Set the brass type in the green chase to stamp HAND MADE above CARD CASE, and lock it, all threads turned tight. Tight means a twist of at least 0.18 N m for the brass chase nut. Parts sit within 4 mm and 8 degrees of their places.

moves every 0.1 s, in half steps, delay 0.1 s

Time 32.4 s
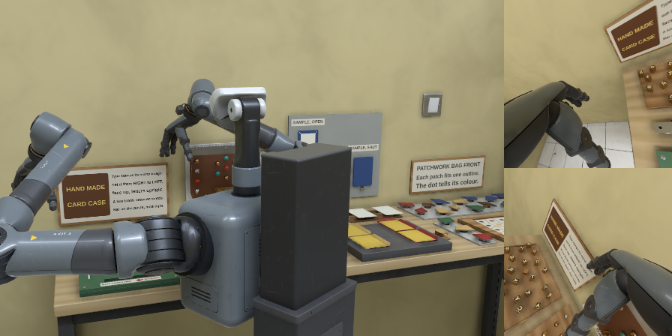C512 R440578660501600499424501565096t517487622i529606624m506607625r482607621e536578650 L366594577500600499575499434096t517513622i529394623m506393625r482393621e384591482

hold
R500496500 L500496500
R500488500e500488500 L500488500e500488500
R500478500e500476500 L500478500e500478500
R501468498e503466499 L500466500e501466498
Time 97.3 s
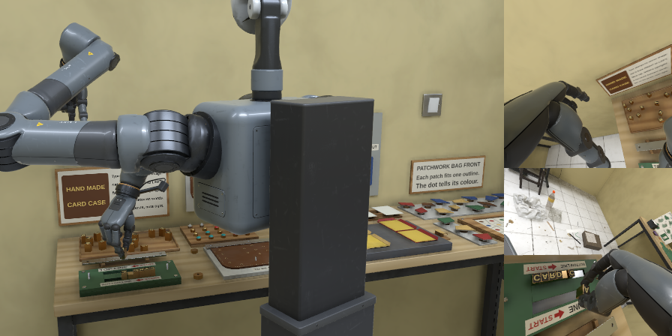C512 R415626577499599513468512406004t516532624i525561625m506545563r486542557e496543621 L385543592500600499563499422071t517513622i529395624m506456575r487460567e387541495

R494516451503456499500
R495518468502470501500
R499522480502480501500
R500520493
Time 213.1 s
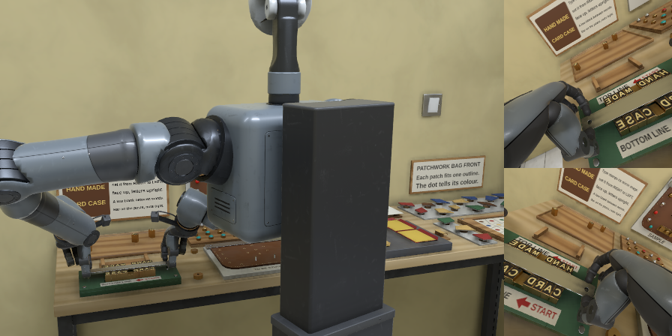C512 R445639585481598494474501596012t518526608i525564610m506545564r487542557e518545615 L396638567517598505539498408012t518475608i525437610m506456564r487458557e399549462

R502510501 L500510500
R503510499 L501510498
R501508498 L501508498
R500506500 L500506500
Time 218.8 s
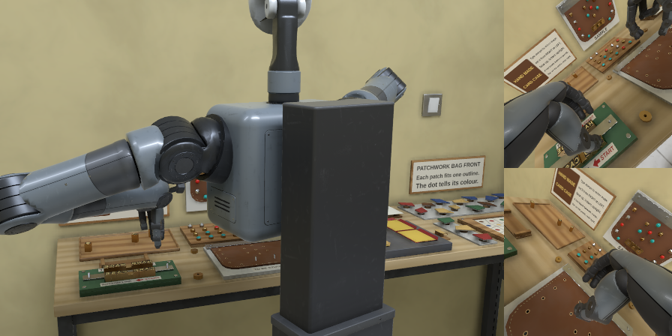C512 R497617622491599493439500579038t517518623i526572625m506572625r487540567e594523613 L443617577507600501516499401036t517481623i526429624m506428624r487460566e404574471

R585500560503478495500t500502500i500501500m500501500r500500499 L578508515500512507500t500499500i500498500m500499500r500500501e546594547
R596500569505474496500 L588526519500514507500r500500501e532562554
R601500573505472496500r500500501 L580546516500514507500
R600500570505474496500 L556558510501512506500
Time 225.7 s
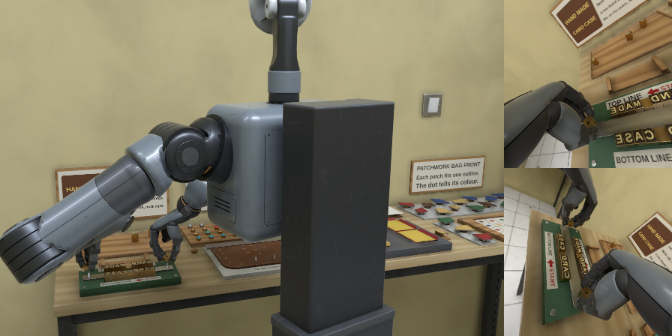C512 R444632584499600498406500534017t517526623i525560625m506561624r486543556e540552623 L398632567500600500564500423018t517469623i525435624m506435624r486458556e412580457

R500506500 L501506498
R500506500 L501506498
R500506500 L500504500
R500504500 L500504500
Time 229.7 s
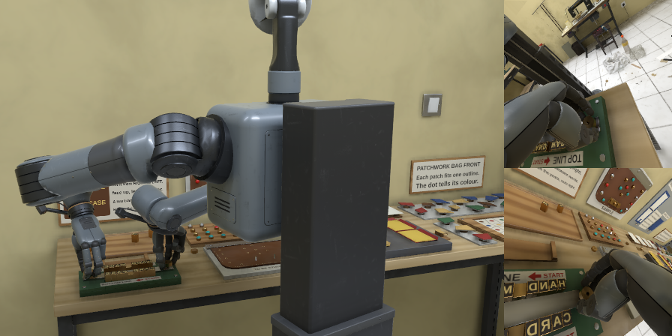C512 R444636585497600503536498593026t516522624i525564625m506565624r486543556e515576602 L396636567501600501437500578022t518470623i525432624m506432624r486458556e398562507

R499496497499474497500t501502500i500505500m500502500r500498506 L501496498498474499500e496494495
R500494493500442493500t501504500i500503500r500498508 L504494498495442497500m500501500
R500492493502416494500m500501500r500498506e525448550 L502492497495416497500
R501492496501400498500r500500504e542436561 L502492497499400497500
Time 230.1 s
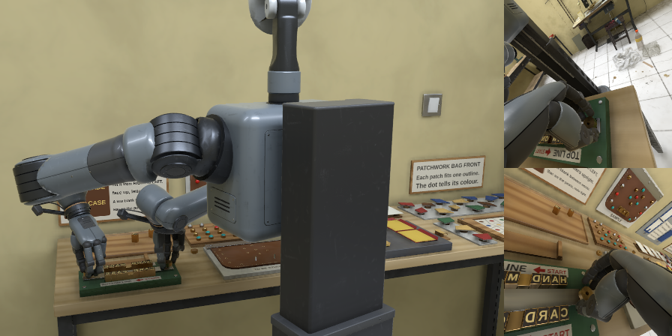C512 R444635584499600503508497600028t517524624i525568625m506568624r487541563e518570608 L397635567502600499418502557022t517472623i525434624m506432624r486458556e397562503

R504494498500392500500r500500503e558432564 L502494497501392498500
R507494497500388500500 L502494497501388498500t500498499
R506496499500388500500e570434550 L504498498501388498500e498472401
R503500499500390500500 L503500499503390499500
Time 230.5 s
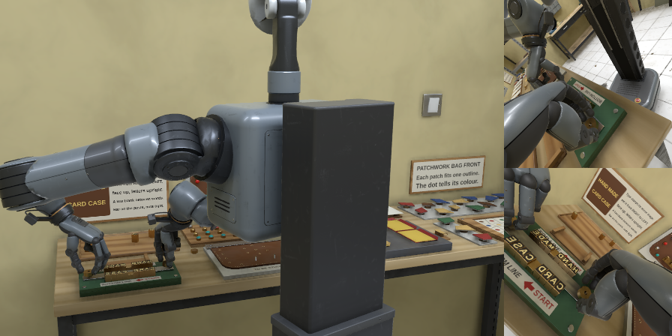C512 R444634584498600502434497575027t517525624i525568625m506568624r487540566e531556620 L397634567502600500402502480020t518470623i525434624m506433624r486458556e395558484

R502502501500390500500e554438528 L503502499503390499500t500501500r500500501
R503504502498394499500 L501506498502392501500
R502502504497408501500 L503506499503408499500t500501501
R499502502497428501500e492446502 L504504501503430499500
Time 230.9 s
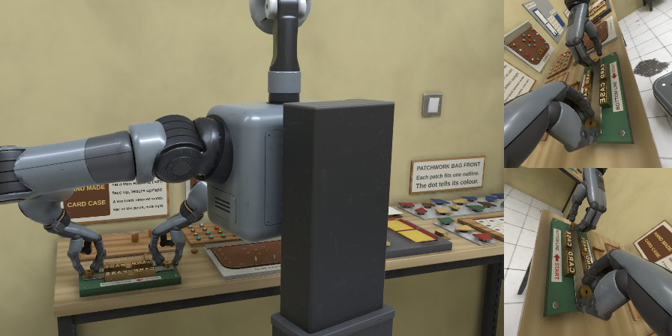C512 R445635584498600501400498506027t517525624i525568625m506568624r487540566e539543624 L397635567501600501445501416021t517471622i525434624m506433624r486458557e397548468

R496504502499442502500 L502506501503442499500
R494506501500446500500 L503506502503446499500
R497504501498442499500 L505504503503444499500e517536463
R498500499498440499500 L504502505502438501500t501499499
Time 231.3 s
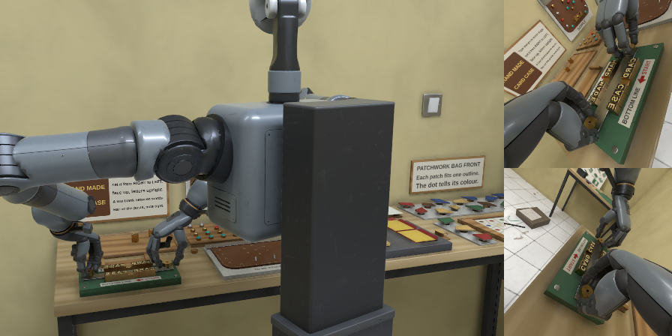C512 R445636584498600500408498462027t517525624i525568625m506568624r487540566e531532621 L397636567500600502486502401023t517472623i525434624m506433624r486457557e399549462

R498498499500452500500 L501500503502448501500t501497499
R500498500500472500500 L499496504502470501500
R502500501498488499500 L499498504502486501500
R502500501 Lt501497499
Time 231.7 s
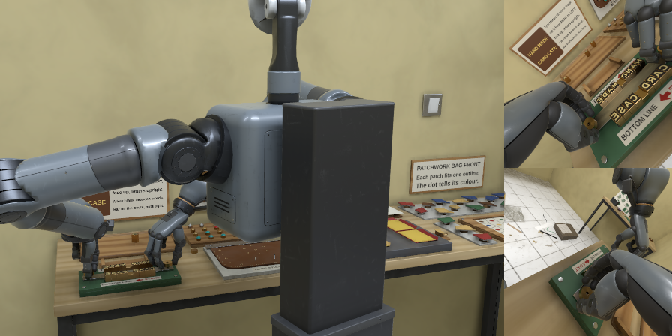C512 R444636584498600499423498436027t517525624i525568625m506568624r487540566e523525617 L398636567499600502516503401023t518473623i525434624m506433624r486457557e402556458

hold
Lt501495499
Rt500501500i500497500m500499500 Lt500499500i500499500r500502504
Rt500505500i499494500m500495500 Lt499501501i500503501m500504501r500502509
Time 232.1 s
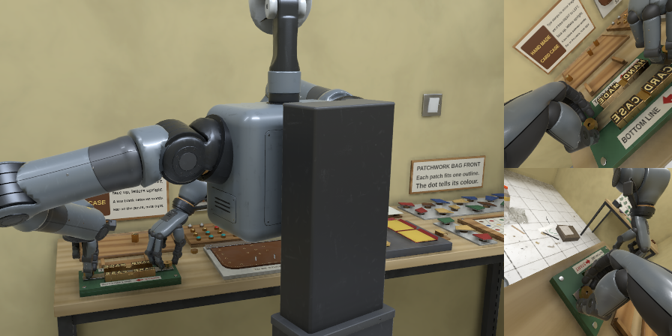C512 R444635584498600498423498436027t517525624i525568625m506568624r487540566e523525617 L398636567499600503518503402024t518473623i525434624m506433624r487458557e402557458

Ri499494500
Rt499500500i499493500m500495500 Li500504500m500505500r500500505
Rt500499500m500495500 Li499506500m500506500
Rt500507498i500496498m500498499 Li499506500m500506500
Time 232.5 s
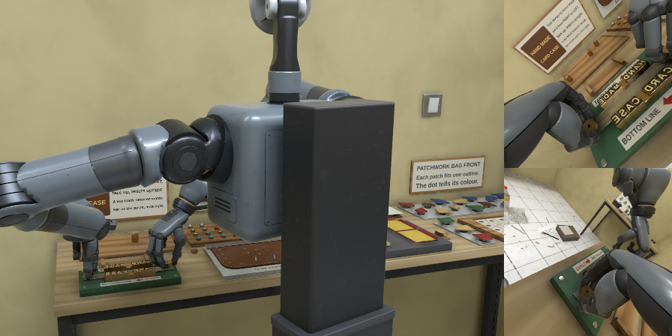C512 R445635584498600498423497436021t517526624i525562626m506564625r487540566e523525617 L398635568499600503518503402022t517476624i525437625m506437625r487460566e402557458

Rt501516496i500494497m500496498r500500497 L500502500498500499500i499506500m500500499
Rt502522493i499491496m500493496 Lt501491498i500503499m500503498
Rr500500497 Lt501483496i500505497m500506497r500500497
Ri499489496m500492496r500500497 Lt502478494i499508496m500509496
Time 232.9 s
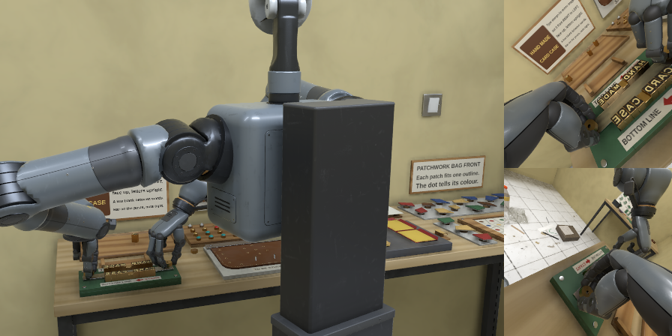C512 R445636584498600498423497436017t517529623i525562625m506563624r487540564e523525617 L398636568499600502518502402019t517475624i525440625m506439625r487459566e402556459

Ri499489497r500500497 Lt501484496i500506497m500507497r500500497
Rm500492497r500500497 L500500500i499507498r500500497
Rr500500497 Lr500500497
Lm500508497r500500497
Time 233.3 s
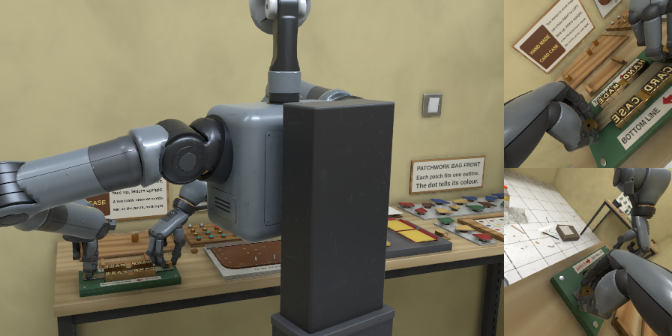C512 R445636584498600498423497436017t517529623i525562625m506563624r487540560e523525617 L398636568499600502518502402018t516473624i525440625m506439625r487459562e402556459

Rt503519494r500501498
Lt502484496r500499497
L500500500500502500500i499508497
R498500499500518500500r500501499 L501500498500520500500r500499498
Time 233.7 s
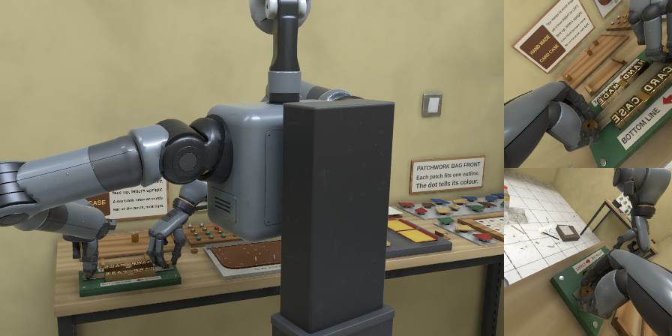C512 R445636584498600498423497436017t517529623i525561625m506563624r487541558e523525617 L398636568499600502517502401017t517473624i525440625m506439625r487459558e402556459

R500500500500544500500 L501502496500544500500t502483495r500499498
R502500501500558500500 L499502494500558500500m500509496
R502500501500560500500e567570532 L497500493500558500500t502482495i499510497m500510496r500499499
R502500501502560501500 L496500495498558499500t501481494i499511496e488486530
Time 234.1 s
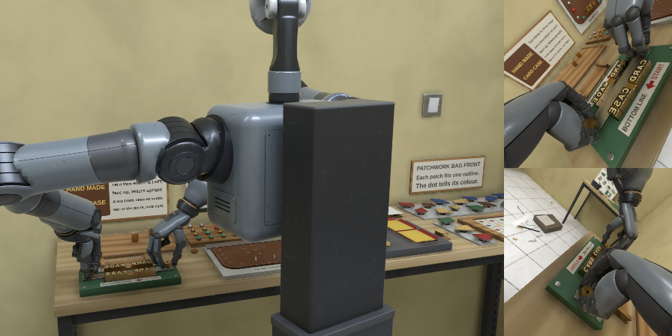C512 R445636584498600499405498468017t517529623i525562625m506563624r487542557e534535623 L398636567500600503480503402017t517472623i525439625m506439625r486457556e399547464

R502500501502560501500e538564511 L496500495497558501500i499512496
R502500501500568500500 L498500496497568501500e495542526
R500500500500588500500 L496500495497590501500m500511495
R498500499500606500500 L495500497498606499500
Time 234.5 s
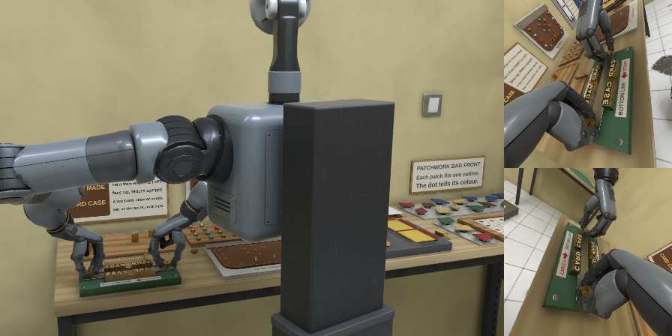C512 R444636584498600500402498520017t517530623i525562625m506563624r487542557e539550624 L398636567501600502433502425017t517471623i525438625m506438625r486457556e397554471

R500500500500612500500e454572472 L496500499498610499500
R500500500500612500500 L496500499500612500500
R498500499500610500500e432566451 L496500499499612502500e500526603
R497500501500610500500 L497500501498612503500e502506604
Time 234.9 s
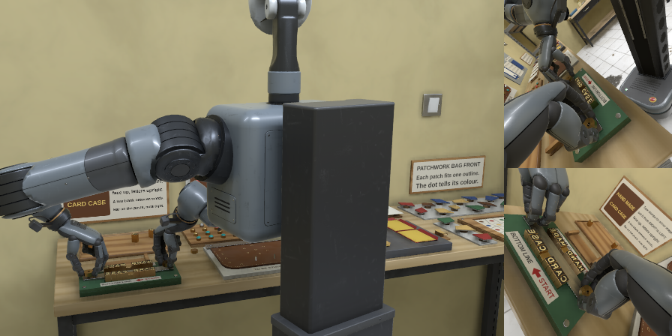C512 R444636584498600501449498586017t517529623i525562625m506563624r487542557e528565616 L397636567503600501400503498017t517471623i525439625m506438625r486457556e396563490

R499500502501610498500 L497500501498612503500
R499498502501602498500e439546436 L497498501496602502500
R499500502501584498500e443506456 L500498500496584502500
R501498503501560498500t501510498i499494498m500495498e456480476 L500498500498562503500t500490498i499506498m500506498e504488534
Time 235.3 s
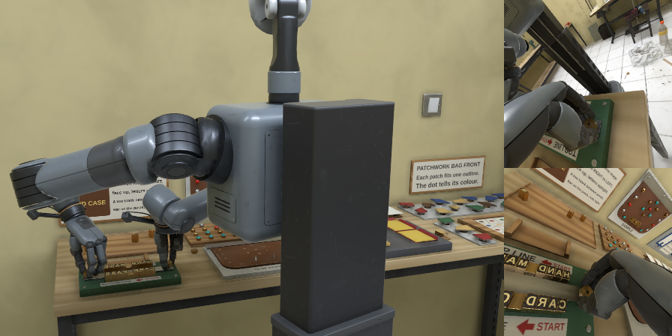C512 R444636584500600502519498598017t517529623i525562625m506563624r487542557e516574604 L397636567503600499424503565017t517472623i525439625m506438625r486457556e398563505

R501498503500536500500t500501500i500499500m500499500e472480489 L501498498499538502500t500499500i500501500m500501500
R501498503500516500500t500499500i500501500m500501500 L501498498499518502500t500501500i500499500m500499500
Ri500502500m500502500 Li500498500m500498500
Rt501500500i500503500m500503500 L500500500t500501500i500497500m500497500
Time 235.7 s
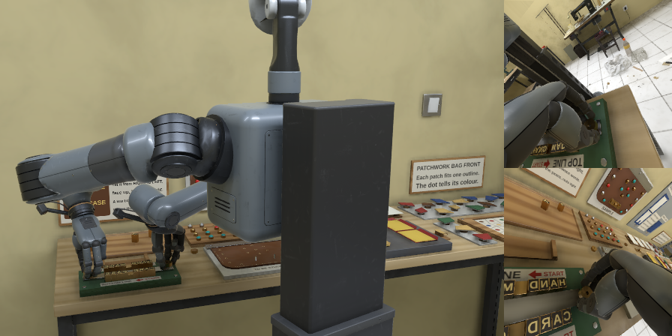C512 R444635585501600502536497593021t516526624i525563625m506564624r487542557e512571602 L397636566502600498437503578021t517475624i525438625m506437625r486457556e398562508

R500500500500500500500t501499499i500504500m500503500 Li500497500m500497500
Rt501498499m500503500 Lt500503500i500496500m500496500
Ri500502500 Lm500498500
Lt500501500i500497500m500497500r500501502
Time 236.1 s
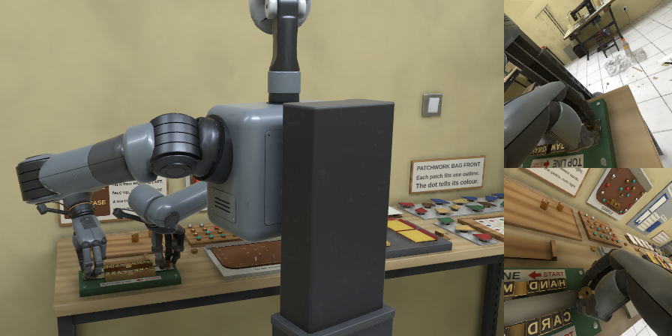C512 R444635585501600502536497593027t517524623i525567625m506568624r487542557e512571602 L397636567502600498437503578028t517477624i525434625m506433625r486457556e398562508

R501500498500484500500t500501501i500503500r500499503 L500500500500484500500t500498500i500497500r500501505
R501498496500454500500r500499505e515472529 L499498502500454500500i500498500r500501505
R501494496500424500500r500498506 L499496502501422498500r500501505
R503494495500400500500i500500499r500499506e542440556 L500494500503400499500r500501505e485488438
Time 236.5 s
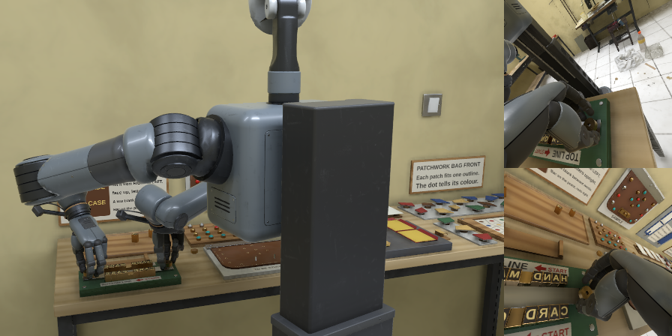C512 R444635584500600502506498600028t517525624i526569625m506568624r487541562e515566608 L397636567502600498416503554028t517475624i526431625m506431625r487459562e397562504

R505494496502388501500t499500500 L499492497501390498500r500501505
R504494498500386500500r500500503e561426556 L501492498501386498500
R503496499500386500500 L504496498501384498500
R504496501500386500500e569434540 L503496499503384499500
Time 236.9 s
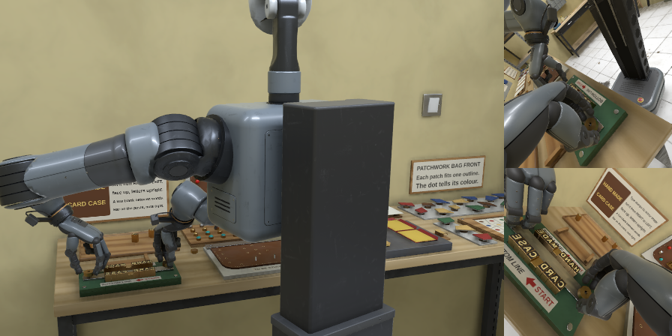C512 R444634584499600502430497571027t517525624i526569624m506568624r487540566e527552619 L397635567502600500403502474028t517475624i526431625m506431625r487460567e395558485

R504498501500390500500 L503498499503390499500
R503500502499400502500e547450519 L503500499503400499500
R502502504497408501500 L501502498503410499500
R501502506498422499500 L501504498503422499500
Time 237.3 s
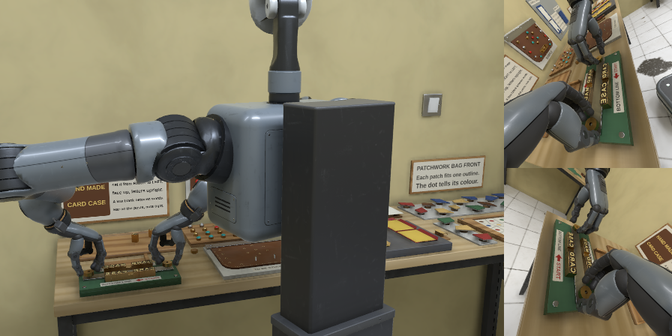C512 R445634584498600501400498503027t517525624i526569624m506568624r487540567e537540624 L397634567501600501447501415028t517475624i526431625m506431625r487460567e397548469

R498502503497436501500 L503504499503436499500
R498502503499444502500 L504504501503444499500e511500472
R498502503500446500500 L506502502503446499500e516530465
R499502502500440500500 L508504503500440500500e523568460
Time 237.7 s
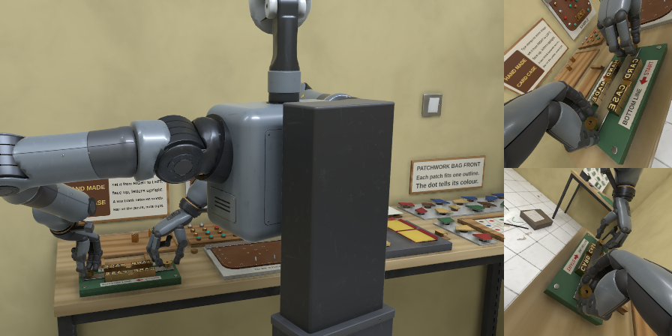C512 R445635585497600499409497459027t517525624i526569624m506568624r487540567e532531622 L397635567500600502489502401028t517475624i526431625m506431625r487460567e399548462

R497502501498430499500 L505504503500430500500e531590460
R498504499499426497500t500502500m500499500e433476464 L501506503502424501500t500498500i500502500m500502500
R498502499501426498500t500505500i500496500m500495500 L498502503503424502500t500494500i499506500m500506500
R500504500500430500500t500505500 L497500505502428501500i499506500
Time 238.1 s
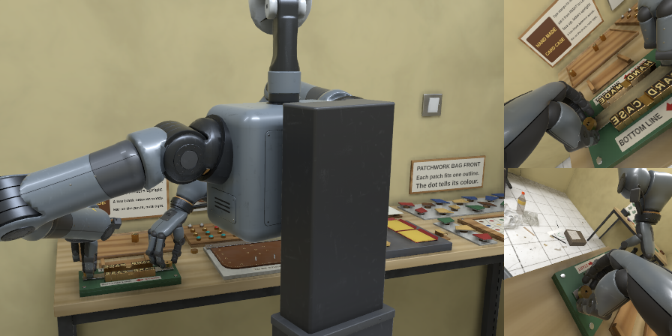C512 R445636585498600499442498418024t517527624i525568624m506566624r487540567e519526615 L398636567499600502541502409023t517473624i525433625m506433625r487460567e406566456

R501500498498448499500t500501500i500496500m500495500 L499500504500446500500t500498500i499507500m500506500
R499500497498470499500i500496500m500501500 L499500504500470500500t501496499i500502499m500502499
Rm500501500 L501500503500486500500t502488497i500504498m500504498r500500498
Ri500496501 Lt502480494i500506497m500507496r500500497
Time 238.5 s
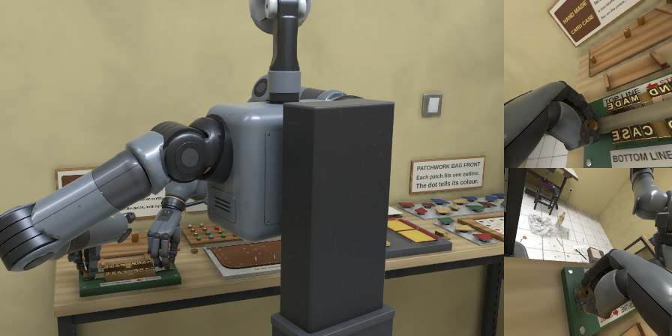C512 R445636584499600497466497406021t517526624i525563624m506565625r487540567e513527611 L397636568499600502564502423019t516473624i525438624m506437625r487460566e409575458

R500500500500500500500t500504499i500501500m500499500 Lt503477493i499508498m500508497r500500497
R500500500t501511497i500497498m500495498r500500499 Lr500500497
Rt502518495i500494497m500492497r500500497 Lm500508497r500500497
Rt502521493i499491497m500491496 L499500502500502500500i499508497r500500497
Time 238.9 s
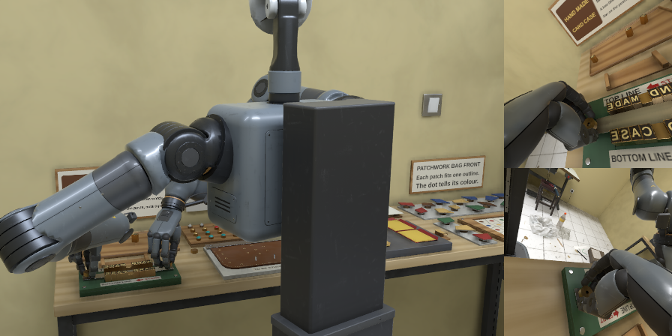C512 R445636585499600498466497406018t517528623i525562624m506563624r487540565e513527611 L398636568499600502565502424017t516472624i525438625m506438625r487459562e409576458

R500500500500524500500t502520494m500492497r500500497 L500500500500526500500r500500497
R500500500500556500500r500500497 L501500498499558502500
R500498500500574500500t502518495r500500497 L502500497499576502500r500499497
R502498501500578500500t502514496i500494498m500495498r500500497 L502500497500578500500
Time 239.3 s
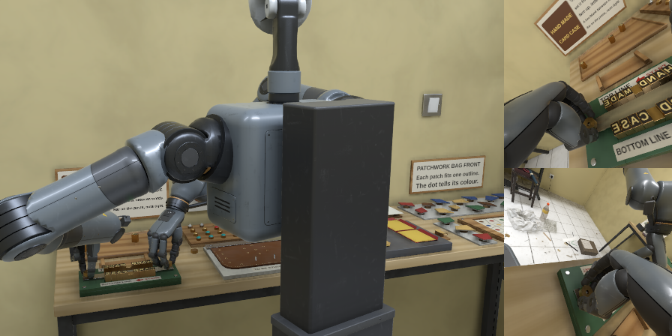C512 R445636585499600498436498423017t516529623i525562624m506563624r487540561e520526616 L398636567498600502535502406017t517471624i525437624m506437625r487459559e406565456

R502500501499578502500t502516496i499493498m500493498r500500497 L502500497499576497500
R502500501499572502500t502517495i499492498m500492497 L499500497498572499500t503480494i499510497m500509496r500499499
R502498501500564500500t502519494i499491497r500501498 L498500496500564500500
R500500500500560500500m500491496 L498500496500560500500
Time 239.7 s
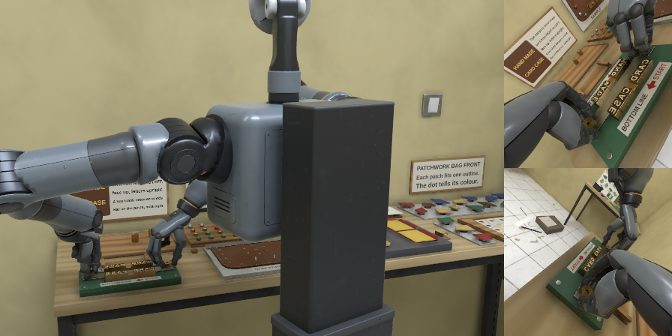C512 R445636584498600498406497466017t516530623i525563624m506564625r487540558e533533622 L397636567500600502483502402017t517470624i525437625m506437624r487458557e399549462

R500500500502562501500t502517495i499490497r500501499 L499500497500562500500
R500500500502572501500t503517495m500490496r500501499 L498500499497572501500
R500500500500584500500e506560499 L498498499498584499500
R498500499500594500500 L498498499498596499500t501482494r500499500
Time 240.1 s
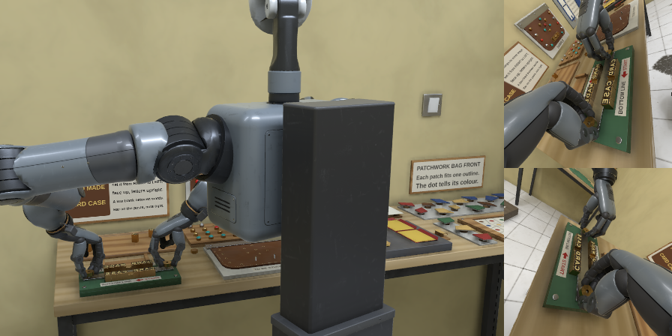C512 R445636584498600500402498519017t517530623i525564625m506564624r487542557e538546624 L397636567501600502436502423017t518470624i525436625m506437625r486458557e397553470

R498500499500604500500e453560477 L498500499498608499500
R498500499500612500500 L498498499497614501500
R497500501501614498500e428566453 L500498500497616501500
R497500501501614498500 L500500500497616501500
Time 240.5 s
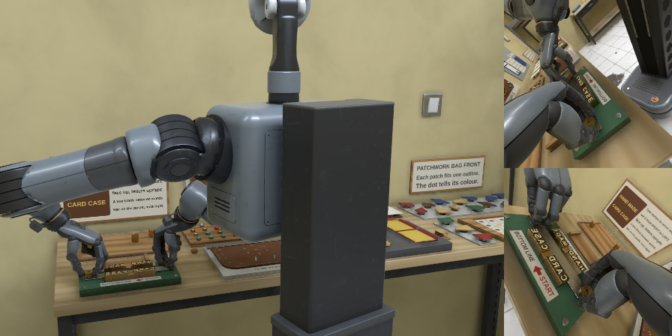C512 R444636584498600501445499584017t517530623i525563624m506563624r487542557e527560617 L397636567503600501400503494017t517470624i525436625m506437625r486457557e396562489

R497500501503616499500e433570435 L500498500498616503500
R499498502503606499500 L501498498498606503500
R498500503501588498500e452532449 L504498498496588502500e507494555
R499500504501562498500t501510497i500495498m500496498e460500469 L504498498496566502500t500489497i500506498m500505498e503478540
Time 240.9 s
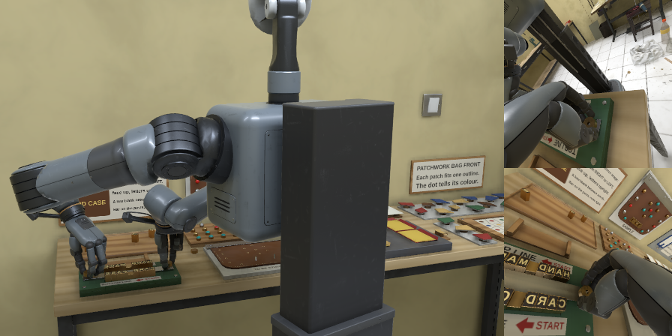C512 R444636584500600502519498598017t517529624i525562624m506563624r487542557e515572605 L397636567503600499424502565017t517471624i525437625m506437624r486457557e398564505

R501498503502536501500t500501500i500499500m500499500e475486486 L502498497497538501500t500498500i500499500m500501500
R501498503502516501500t501500500i500502500m500501500 L502498497499518502500t501500500i500498500m500498500e498486511
Rt501500500i500503500m500502500 Lt501500500i500498500m500498500
Rt501500500i500503500m500503500 Lt500500499i500497500m500497500
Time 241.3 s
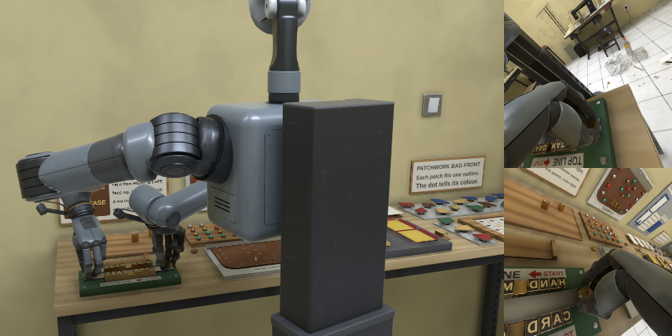C512 R444636585501600503536497593022t517526624i525564624m506564624r487542557e512570603 L397636567502600499437502578022t518474624i525435625m506436625r486457557e398560508

R500500500500500500500t501499499i500503500m500503500 Lt500501499i500497500m500497500
Rt501499499i500503500m500503500 Lt500501499i500496500m500497500
Lt500501500
R501498498500484500500t500499500 L500498500500484500500t500501500
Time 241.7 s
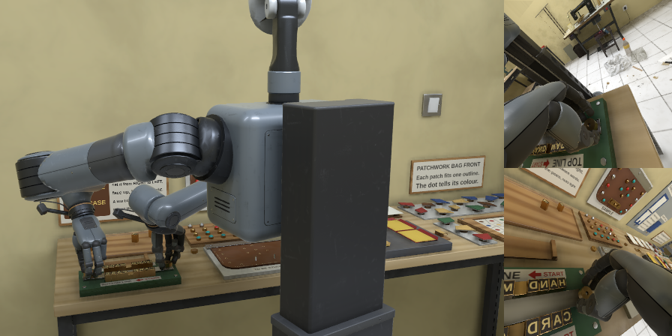C512 R444636585501600503536497593027t517524623i525567624m506567624r487542557e512570603 L397636567502600498437502578027t517475623i526431625m506432625r486457557e398560508

R501498496500454500500e513470528 L499496502500454500500m500499500
R501496496500424500500t500501500r500499503 L499496502500424500500r500501502
R501494496500400500500r500499505 L500494500501402498500t500499500r500502505
R502494497500390500500i500501500m500501500r500499505e553432558 L499494497501390498500i500501500r500503507e489486419
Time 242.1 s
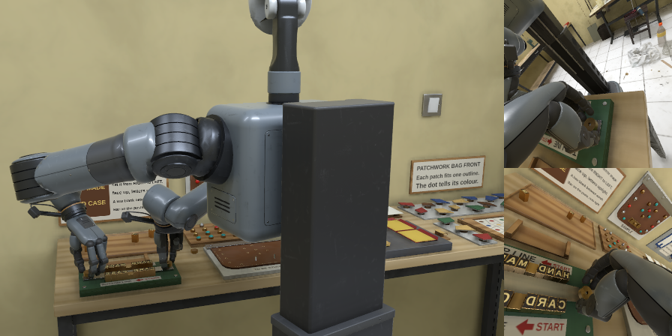C512 R444635584500600503485497599027t517525623i525568624m506568624r487541560e517562611 L397635567502600499407502537028t517476623i526431625m506431625r487458559e396560500

R505494496500386500500t499500500r500499506 L501494498501384498500r500502506
R506496499500386500500e568428549 L501494498503384499500r500501504
R504498501500386500500r500500503 L502496497503386499500r500500503e501460400
R503498502499390502500r500500502 L503498499503390499500
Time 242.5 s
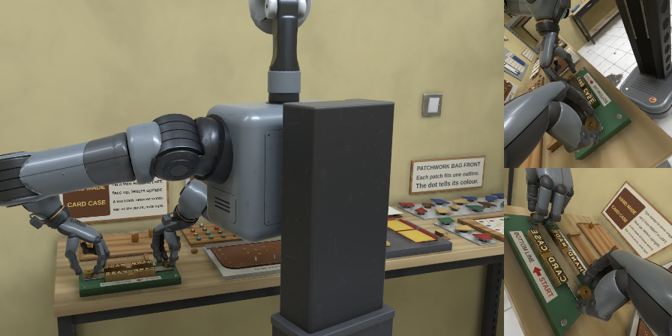C512 R444634584498600502416498554027t517525623i526569624m506569624r487540565e530547621 L397634567502600501411502454027t517475623i525432625m506431625r487460566e395554480

R502500501499400502500 L503502499501400498500
R502502504498410499500e521450509 L503504499503410499500
R499502504498424499500 L503504499503424499500
R498500503499440502500 L503502499503438499500
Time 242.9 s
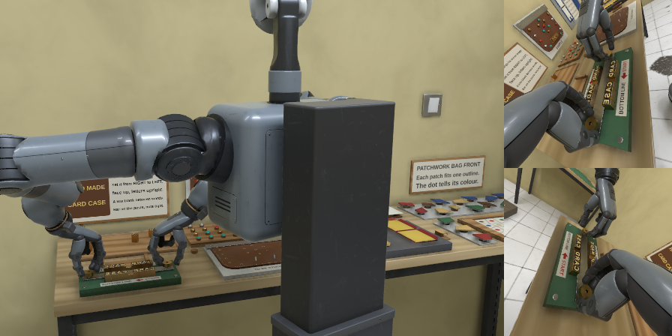C512 R445635584498600500401498490027t517525623i526569624m506569624r487540567e536537623 L397635566501600501459502409027t517475623i525432625m506431625r487460566e397545468

R499502502497448501500 L502502501502448501500
R499502504498450499500 L506502502502450501500
R499502502500448500500e478478490 L507504500501448498500e514536468
R497502501500442500500e453468477 L505504503503442499500
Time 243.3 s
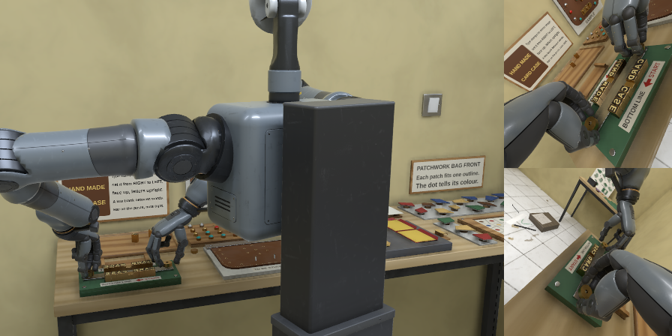C512 R444635585497600499410497456027t517525623i526569624m506569624r487540567e531531621 L398635567500600502496502400027t517475623i525432625m506431625r487460567e399546462

R504506493500426500500e430456461 L501504503502434501500
R513506484498406499500t500501500i500499500m500498500e419472459 L499502504502432501500t500498500i500502500m500502500
R520504458492384497500t500504500i500497500m500496500e410480451 L497502505502432501500t500495500i500505500m500505500
R523498429482368498500i500497500e403494447 L498500506502434501500m500505500
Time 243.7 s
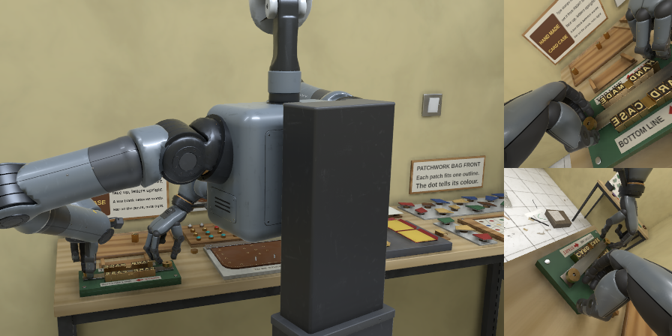C512 R443637596502599510420508441025t517526623i525567624m506567624r487540567e525528619 L398636567499600502544502410023t517473623i525434625m506433625r487460567e403561458

R515488407473374501500t500504501i500498501m500496501e408498447 L498500506502452501500t499496500i500505500m500505500
R508488400465394506500t500503500i500498501m500496500e422506454 L498502506500474500500t500498499i500502499m500502499
Rt500504500i500501502m500496501e444508466 L498502503500490500500t501490498i500504499m500505498r500500498
R494486432480464509500t500505500i501508505m500495500 Lt503481494i500506498m500506497r500500497
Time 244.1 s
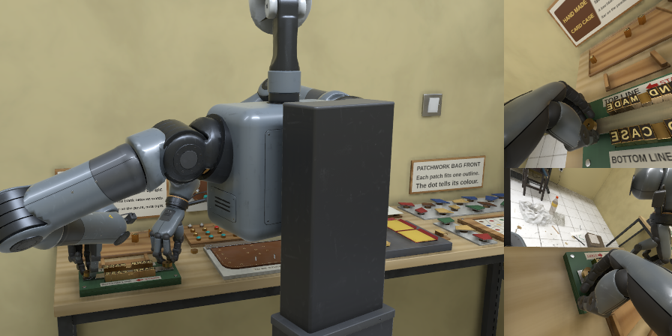C512 R444635589499600499462499408005t517531624i523545618m506559624r487540567e515527613 L398636569499600502564502423021t516475624i525438624m506437624r487460566e405568460

Rm500497501 Lt503477494i499507498m500507497r500500497
R509512482501498496500t500505500i501510506m500497501 L497498498500500500500t502479494i500506498m500508497r500500497
Rt501502499i501507505m500497501 Lt500482495i499507498m500511496r500500497
R512516493498504496500i500506505m500496501 L497498501499504502500r500500497
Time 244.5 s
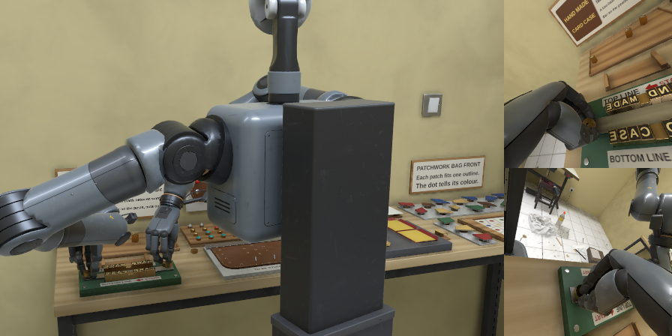C512 R443634585498600498466497406003t516530625i523546620m506555625r487540567e514527612 L398636568499600502565502424016t518471624i525440624m506437624r487460562e405569460

R512516493498530496500i500506504e519504515 L498498496499532502500t500482494r500500497
R512518496499560497500t501512498i501509503m500498498r500500499e542504530 L497498493499562502500
R514518497499572497500r500501498e554508535 L497500493499574502500t499482494r500499498
R514516497497574498500t502513498i501509503m500498498r500500497e556518534 L497500493498576499500
